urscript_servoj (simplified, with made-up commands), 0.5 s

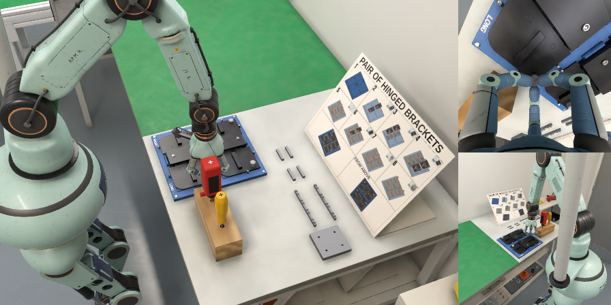R joints 11 34 126 6 15 -32, 374 -77 847, 1 1 -100, 97 26 1, 10, tips 0 -13 133, 12 6 133, -11 6 133. Torso joints 310. Base. Camera 117 -953 1927, 23 63 -74, 94 -35 -1
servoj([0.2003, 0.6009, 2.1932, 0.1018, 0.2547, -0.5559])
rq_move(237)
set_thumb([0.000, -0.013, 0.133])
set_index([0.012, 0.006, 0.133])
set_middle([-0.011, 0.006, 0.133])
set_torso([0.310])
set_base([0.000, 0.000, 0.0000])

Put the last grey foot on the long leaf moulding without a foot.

servoj([0.2031, 0.6480, 2.1857, 0.1247, 0.2131, -0.5817])
rq_move(255)
set_thumb([0.000, -0.010, 0.131])
set_index([0.006, 0.004, 0.130])
set_middle([-0.006, 0.003, 0.130])
